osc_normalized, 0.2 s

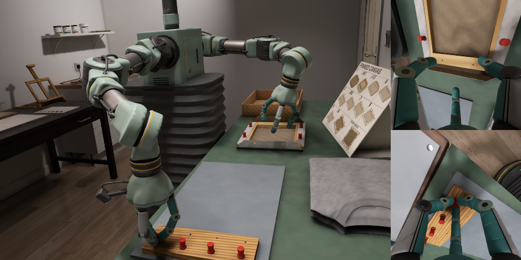R 291 -759 40, 0 0 -100, -9 100 0, 7, tips 0 -13 144, 10 5 144, -10 5 144. L 451 -113 96, -31 6 -95, 81 55 -23, 88, tips 0 56 147, 43 -25 147, -44 -26 147. Base. Camera 604 -1254 441, -36 88 -29, 93 36 -8

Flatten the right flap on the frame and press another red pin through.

[-0.001, 0.000, 0.020, 0.000, 0.000, 0.000, 1.00, 0.000, 0.006, -0.003, -0.007, 0.000, -0.007, 0.000, 0.000, 0.000, -0.001, 0.001, -0.013, 0.000, 0.000, 0.000, -0.27, 0.000, -0.006, 0.001, 0.008, -0.006, 0.000, -0.008, -0.002, 0.000, 0.000, 0.000, 0.000]
